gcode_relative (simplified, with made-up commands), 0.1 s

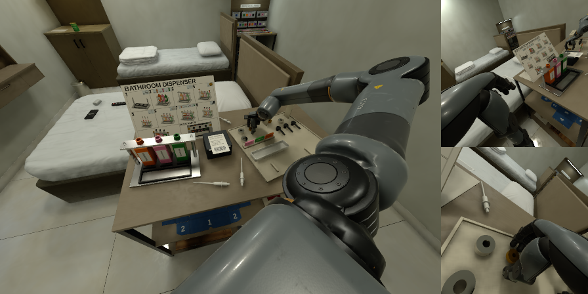R 499 -570 26, 0 1 -100, 84 -55 -1, 40, tips 17 18 124, 26 75 125, 6 75 124, -13 40 67. L 617 356 304, -16 -30 -94, -68 72 -11, 96, tips 17 13 122, 29 -106 123, 6 -107 125, -18 -107 121. Base. Head -38 48. Camera 112 -49 564, 53 -41 -74, -62 -79 0

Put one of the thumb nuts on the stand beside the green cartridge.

T1 G91 G1 X0.0 Y0.0 Z0.0 A0.0 B0.0 C0.0 S31.0
T1 M100 (thumb) 0.0 1.1 0.0
T1 M100 (index) 0.0 -1.0 0.0
T1 M100 (middle) 0.0 -1.5 0.0
